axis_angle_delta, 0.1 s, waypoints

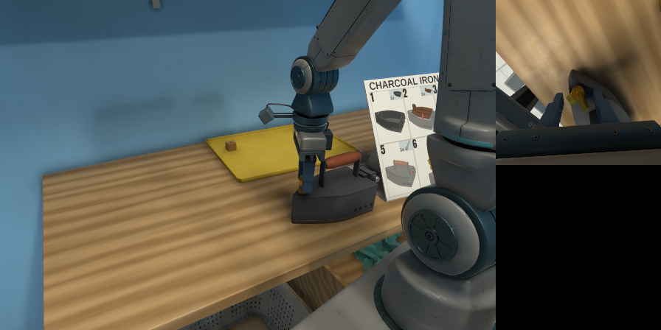R 371 -48 103, 0 0 -100, 79 -62 0, 46. Base. Camera -49 436 467, 70 -55 -46, -62 -79 0

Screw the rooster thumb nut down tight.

position: 0.1 0.0 0.0; rotation: 0.00 0.00 1.00 32.0; gripper: 4.0
base: 0.0 0.0 0.0
